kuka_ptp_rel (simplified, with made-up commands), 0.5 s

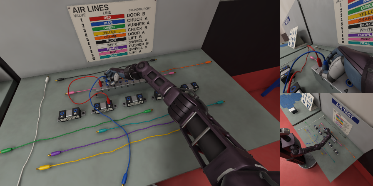R joints 61 1 -58 40 113 -50 -15, 577 166 78, -41 71 -58, 80 58 14, 3, tips 17 27 90, 16 47 92, 6 38 53, -9 36 47, -18 35 43. Torso joints 677. Base. Head 0 50. Camera 126 0 534, 64 0 -76, 0 -100 0

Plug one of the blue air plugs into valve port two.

PTP_REL {A1 0.08, A2 -0.36, A3 0.21, A4 -0.78, A5 0.08, A6 -0.20, A7 -0.51}
GRIP(0.0)
SET_thumb({thumb_x 0.5, thumb_y 1.3, thumb_z -0.9})
SET_index({index_x -0.8, index_y 0.4, index_z 2.2})
